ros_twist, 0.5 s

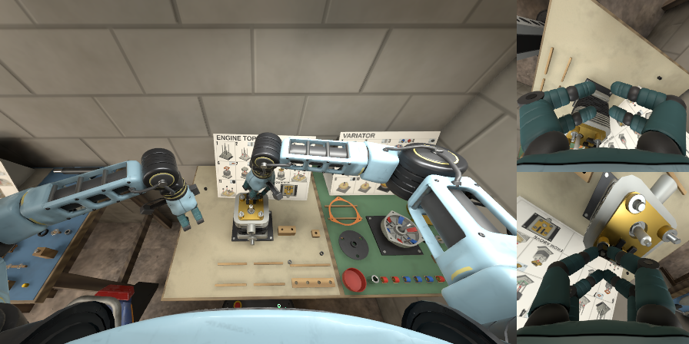R 447 4 1022, 14 10 -99, -58 82 0, 7, tips 19 -12 130, 19 12 130, -19 6 128, -19 -5 128. L 358 207 1026, 0 0 -100, 86 51 0, 16, tips 19 16 109, 19 -16 109, -19 -16 109, -19 16 109. Base. Head 0 52. Camera 129 2 1527, 62 0 -79, 0 -100 0

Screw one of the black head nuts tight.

right_twist: {linear: {x: -0.009, y: 0.012, z: 0.000}, angular: {x: 0.00, y: 0.00, z: 0.88}}
right_gripper: {position: 0.014}
right_thumb: {thumb_x: 0.000, thumb_y: -0.028, thumb_z: 0.010}
right_index: {index_x: 0.000, index_y: 0.043, index_z: 0.018}
right_middle: {middle_x: 0.000, middle_y: 0.031, middle_z: 0.013}
right_ring: {ring_x: 0.000, ring_y: -0.029, ring_z: 0.013}
left_twist: {linear: {x: 0.000, y: 0.000, z: 0.000}, angular: {x: 0.00, y: 0.00, z: 0.00}}
left_gripper: {position: 0.016}
left_thumb: {thumb_x: 0.000, thumb_y: 0.000, thumb_z: 0.000}
left_index: {index_x: 0.000, index_y: 0.000, index_z: 0.000}
left_middle: {middle_x: 0.000, middle_y: 0.000, middle_z: 0.000}
left_ring: {ring_x: 0.000, ring_y: 0.000, ring_z: 0.000}
cmd_vel: {linear: {x: 0.000, y: 0.000}, angular: {z: 0.000}}
head: {pan: 0.00, tilt: 0.00}
